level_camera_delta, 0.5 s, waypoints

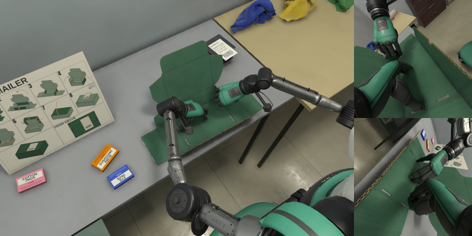R 208 935 653, -13 90 42, -91 6 -41, 0, tips 12 39 123, 22 51 125, 4 51 124, -13 50 121, -28 50 110. L 88 962 566, 1 100 3, -85 2 -53, 96, tips 14 12 122, 21 -106 124, 4 -109 125, -13 -107 122, -28 -104 102. Base. Camera 1777, 2 85 52, 100 -2 0

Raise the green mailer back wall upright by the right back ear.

R497519496491514497500t509532484i497482491m501494497r501494497l499498499 L499521498498500500493t502496502m499503502 B500500500
